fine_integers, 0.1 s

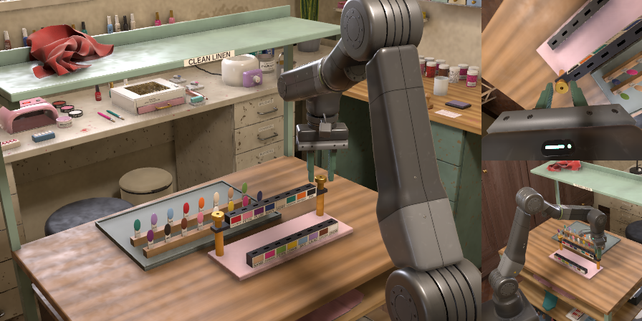R 580 -61 116, 0 0 -100, 30 95 0, 34. Base. Camera -573 523 706, 87 -29 -39, -33 -94 -3
57974,-6128,11649,-4752,-31044,15,3440,0,0,0

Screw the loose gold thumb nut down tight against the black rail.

57952,-6148,11645,-4777,-31036,17,1640,-8,-3,0
